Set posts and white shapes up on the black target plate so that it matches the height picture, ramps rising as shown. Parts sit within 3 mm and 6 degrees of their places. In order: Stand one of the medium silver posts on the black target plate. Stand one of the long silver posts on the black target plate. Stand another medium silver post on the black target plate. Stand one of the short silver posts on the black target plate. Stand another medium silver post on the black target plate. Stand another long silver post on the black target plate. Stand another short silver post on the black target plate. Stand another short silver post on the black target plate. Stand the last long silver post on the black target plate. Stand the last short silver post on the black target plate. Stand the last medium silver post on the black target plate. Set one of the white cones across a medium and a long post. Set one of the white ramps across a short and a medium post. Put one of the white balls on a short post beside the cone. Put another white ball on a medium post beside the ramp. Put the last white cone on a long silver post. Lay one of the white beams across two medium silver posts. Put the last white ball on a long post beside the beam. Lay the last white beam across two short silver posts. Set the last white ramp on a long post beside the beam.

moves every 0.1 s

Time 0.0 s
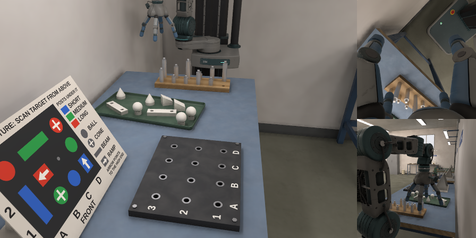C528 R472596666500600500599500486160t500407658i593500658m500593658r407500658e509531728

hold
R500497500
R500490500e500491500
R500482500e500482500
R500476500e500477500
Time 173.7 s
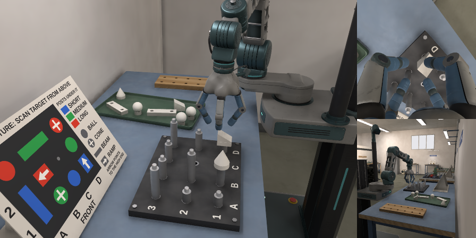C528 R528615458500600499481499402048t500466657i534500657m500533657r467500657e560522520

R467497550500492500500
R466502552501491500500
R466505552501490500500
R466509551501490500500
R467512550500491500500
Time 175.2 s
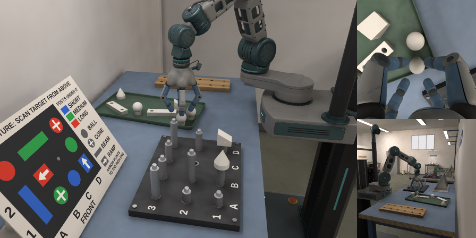C528 R499627503500600500504500400050t500466657i534500657m500534657r466500657e553525536

R501511499500499500500
R500513500
R500514500
R500513500
R500509500
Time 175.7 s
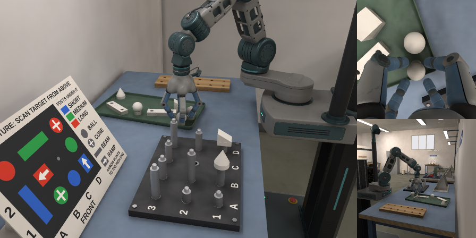C528 R500633503500600500505500400050t500466657i534500657m500534657r466500657e550526534

R500506500
R500503500
hold
hold
Rt500505500i496500500m500496500r504500500
hold
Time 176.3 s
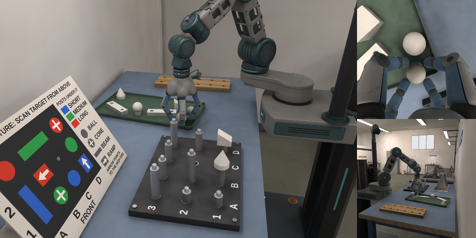C528 R500635503500600500505500400049t500466657i534500657m500534657r466500657e549527533

Rt500505500i496500500m500495500r504500500
Rt500505500i496500500m500495500r504500500
Rt500505500i496500500m500496500r504500500
Rt500505500i496500500m500496500r504500500
Rt500500499i496500500m500501500r504500500
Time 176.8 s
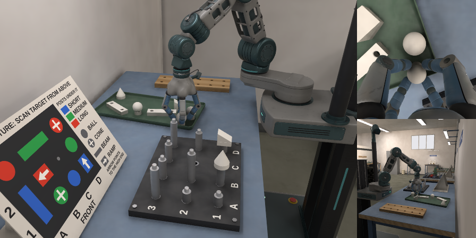C528 R500635503500600500505500400036t500473658i528500657m500529658r472500657e549527533

Rt500499500i499500500r501500500
Rt500506498i494500498m500492497r506500498
Rt500511496i487500494m500485494r513500494
R500499500t500514494i482500491m500480491r519500491
R500494500m500481492
R501487499i483500492r517500492
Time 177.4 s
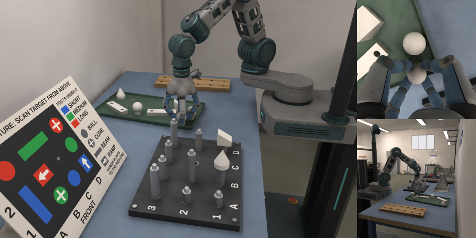C528 R499634503500600500505500400033t500475657i525500657m500527657r474500657e550526534

R503478494
R506470486
R511467472500499500500
R517468460500497500500
R521473451500495500500
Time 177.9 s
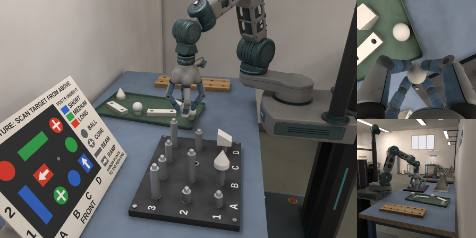C528 R503621495499600499506499400033t500475657i525500657m500527657r474500657e556523532

R522477447500494500500
R522481445500494500500
R523484444500493500500
R524485444500493499500
R524486444500493499500e497506469
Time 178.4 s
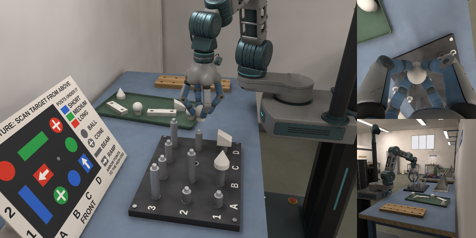C528 R516609463499600500518500402033t500475657i525500657m500527657r474500657e557523519

R523488444500493500500e497508466
R523492445500494500500
R521499449499496500500
R518508457499498500500
R512518473
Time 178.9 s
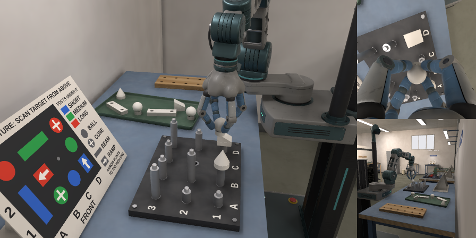C528 R527607436500600500527500404033t500475657i525500657m500527657r474500657e556527501

R506526486
R502526496
R500521499
R500511501
R500504501
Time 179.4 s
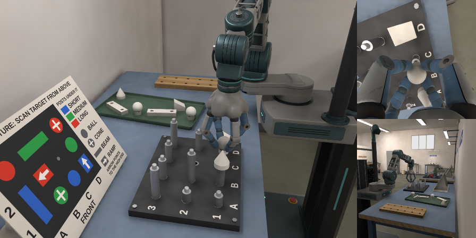C528 R528618432500600500527500404033t500475657i525500657m500527657r474500657e555530495

hold
hold
R499500501
R499501501
R499502501500500499500
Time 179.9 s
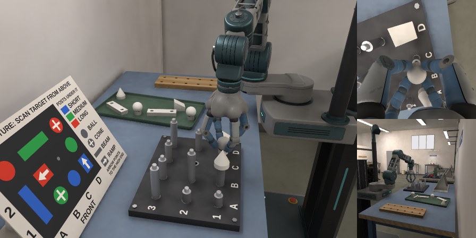C528 R528619433500600500527500404033t500475657i525500657m500527657r474500657e555530496

R499503502
R499504501
R500505501
R501505500
R500506500
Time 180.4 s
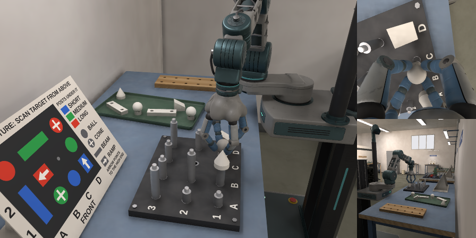C528 R528621433500600500527499404033t500475657i525500657m500527657r474500657e554530495

R500506500
R500506500
R500504501
R500502501
R500501500
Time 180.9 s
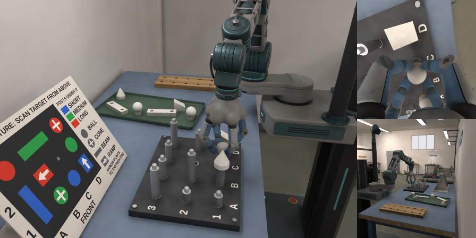C528 R528623433501600500527499404033t500475657i525500657m500527657r474500657e554531495

hold
R500500500
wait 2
Rt500506498i492500497m500490496r508500497
Rt500499500i500500499m500499500r500500501
Rt500498500i502500500m500502500r498500500
Rt500496500i504500500m500504500r496500500
Rt500492500i507500500m500507500r493500499
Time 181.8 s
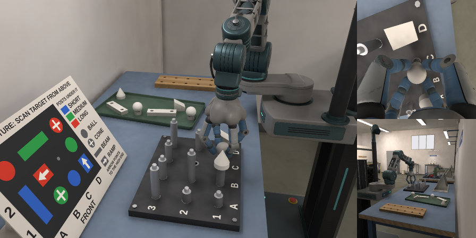C528 R528623433500600500527499404039t500472657i529500657m500530657r471500657e554531495

Rt500492500i507500500m500508500r492500500
Rt500495500m500504500r495500500
Rm500501500
R500495501
R500488502
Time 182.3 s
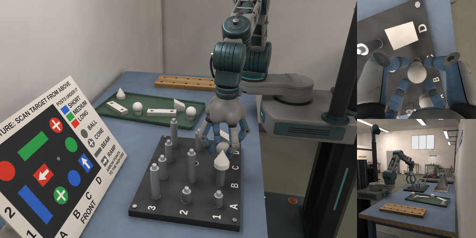C528 R528622433500600500527499404050t500466657i535500657m500535657r465500657e554531495

R497480510
R494476524500501500500
R490478541500506500500
R487485554500513500500
R486493559500520499500
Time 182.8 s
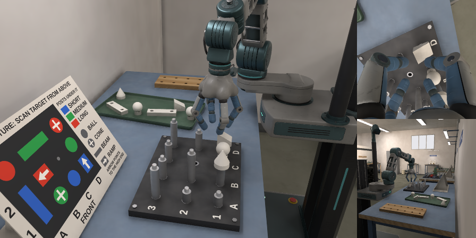C528 R524613449500600499518499402050t500466657i535500657m500535657r465500657e556525510

R486499561500524499500
R485502561501526500500
R485503561501527500500
R485504561501527500500
R485505561501527499500
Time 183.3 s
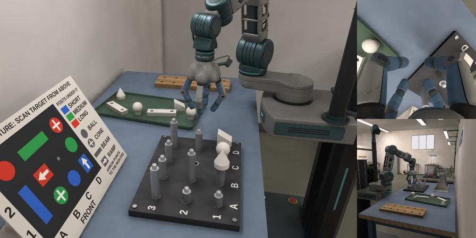C528 R517614481500600499471499404050t500466657i535500657m500535657r465500657e561521532

R486506561500525499500
R486509560500524500500
R487513555501519500500
R488518547501511500500
R491521533501505500500
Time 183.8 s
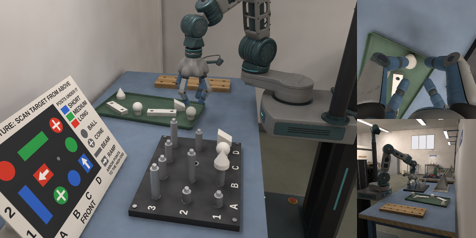C528 R510621512500600499438499422050t500466657i535500657m500535657r465500657e565521544

R496520518
R499515507
hold
hold
hold
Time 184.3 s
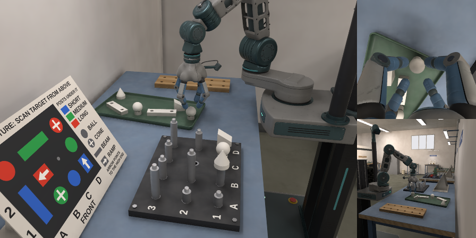C528 R509626515500600499437500422050t500466657i535500657m500535657r465500657e563521544

hold
R500504499
R500508498
R499512498
R500514499
R500514500
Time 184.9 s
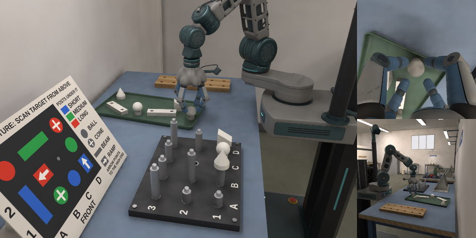C528 R509630515500600500437500422050t500466657i535500657m500535657r465500657e560522542

R500513500
R500510500
R500507500
hold
hold
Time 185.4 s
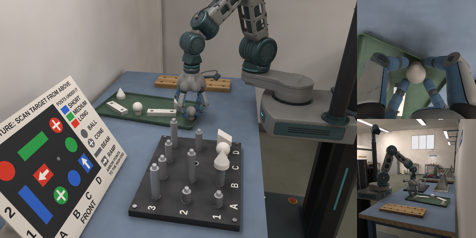C528 R509635515500600500437500422050t500466657i535500657m500535657r465500657e557523541

hold
Rt500504500i496500500m500496500r504500500
hold
Rt500504500m500495500
Rt500504500i496500500m500495500r504500500
Rt500504500m500496500r504500500
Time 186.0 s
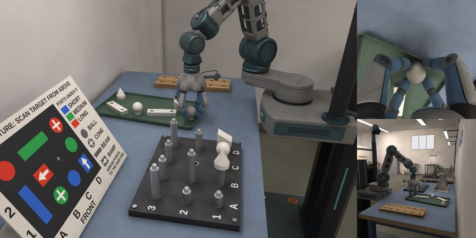C528 R509635515500600500437500422039t500471657i530500657m500529657r470500657e557523541

Rt500504500i496500500m500496500r504500500
Rt500499500m500495500r504500500
Rt500499500i496500500m500501500r504500500
Rm500501500r499500500
Ri501500500m500498499r501500500
Rt500505498i494500498m500490497r507500497
Rt500509496i489500495m500485494r514500494
R500497500i488500495m500485494
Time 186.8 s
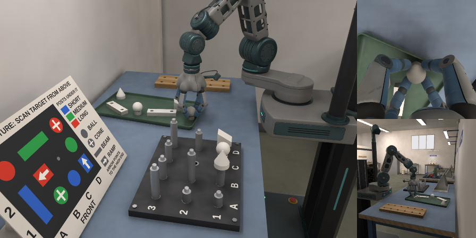C528 R509635515500600500437500422035t500472657i526500657m500526657r474500657e557523541

R500491500t500508497
R500483497
R501475490t500507498
R502470477501497500500
R503468463501492500500t500508497i488500495m500486494r513500495
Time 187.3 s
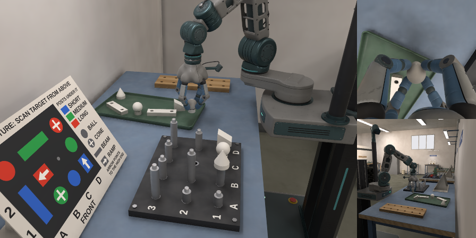C528 R509623508500600500440500420035t500473657i526500657m500526657r474500657e562521542

R503470452500487500500t500509496i486500494m500484493r515500494
R503474446500483500500t500510496i485500493m500482492r516500493
R504477444500481500500t500511496i484500493m500481492r517500493
R504479443500481500500t500509497i487500494m500484493r514500494e489505474
R504480443500481500500t500510496i485500493m500482492r516500493
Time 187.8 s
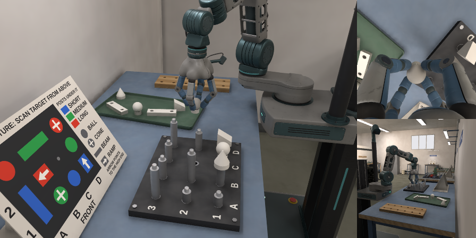C528 R511610480499600500468500405034t500473657i526500656m500526657r474500657e559522531

R504483444500482500500t500509497i487500494m500484493r514500494
R504489446499487500500t500507497i489500495m500486494r513500495
R503498454499493500500m500487494r512500495
R502506469500497500500m500486494r513500495
R501513483
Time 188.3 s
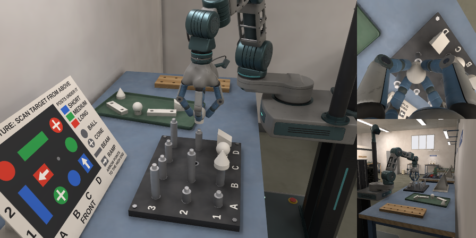C528 R512608457500600501484501401034t500473657i526500656m500526657r474500657e554525514

R500513493499500500500r512500495
Rr513500495
Rt500509497i487500495m500484493r515500494
Rt500507498i489500496m500486494r512500495
hold
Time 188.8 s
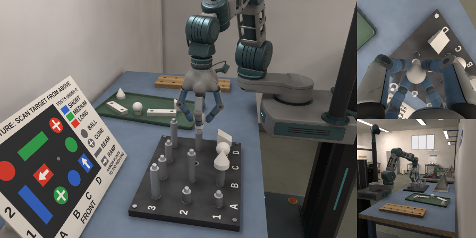C528 R512611456500600500484500401035t500473657i526500657m500526657r474500657e553526512

hold
R501502501
R501504501499500500500
R500505501
R500505501
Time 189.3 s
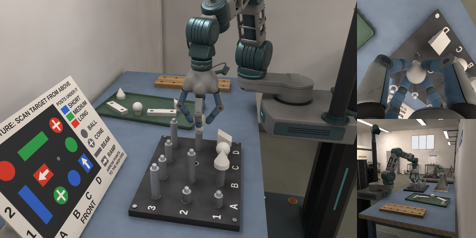C528 R512613456500600499484499401035t500472657i526500657m500526657r474500657e553526513

R500506500
R500506500
R500506500
R500506500
R500504500
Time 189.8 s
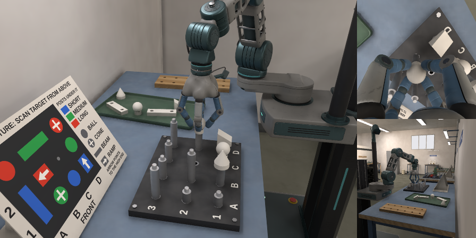C528 R512616456500600499484499401035t500472657i526500657m500526657r474500657e552526512

R500503500
hold
Rt500508497i488500495r513500495
Rt500509496i486500494m500484493r515500494
Rt500510496i485500493m500482492r516500493
Rt500511496i484500493m500481491r517500492
Rt500505498i492500497m500490496r509500497
Rt500499500i501500500m500501500r499500500
Rt500498500i502500500m500502500r498500500
Rt500496500i504500500m500504500r496500500
Rt500494500i507500500m500507500r493500500
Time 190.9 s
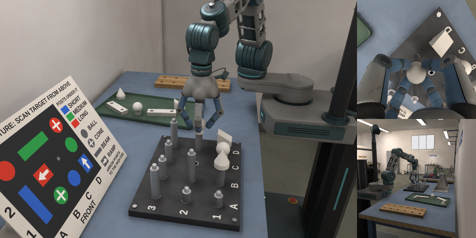C528 R512616456500600499484499401038t500471657i527500657m500528657r472500657e552527512

Rt500494500i507500500m500508500r493500500
Rt500497501i505500501m500505500r495500500
Rm500502500
R500496501
R499488502
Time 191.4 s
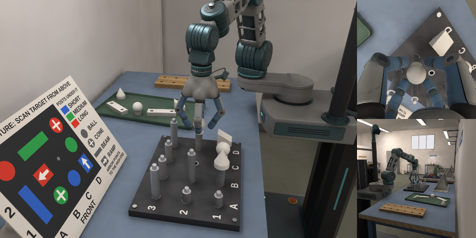C528 R512616456500600499484499401051t500465658i535500658m500535657r466500657e552526512

R493482510
R484481522
R474486535500502500500t500506500i494500500m500495500r505500500
R468492544500505500500
R464498548499509501500m500495500
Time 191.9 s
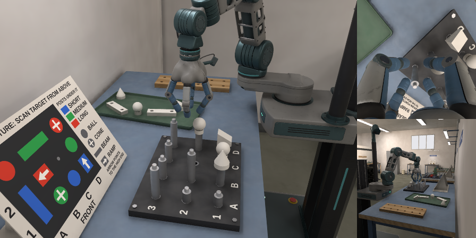C528 R503608470500600499481499402043t500470658i531500658m500532657r468500657e552525520

R463502550499511501500t500503499i496500499m500497499r503500499
R464504550500513502500t500501500i499500500m500498500r502500500
R464505550500514502500
R464505550500514502500t500499500
R463505550500514502500
